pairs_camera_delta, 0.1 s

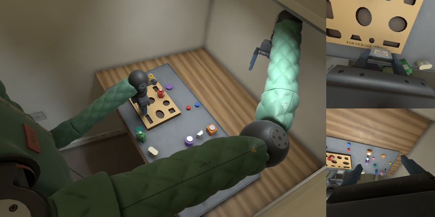R 417 -148 973, -10 75 65, 85 40 -33, 110. L -106 -4 1202, 0 57 82, 46 73 -51, 59. Camera 1085, -1 -57 -82

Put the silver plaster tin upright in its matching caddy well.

R: position x=+0 y=+0 z=+0 | L: position x=+29 y=+23 z=-4 rotation rx=+0.1 ry=-0.9 rz=-2.1 grip=-10
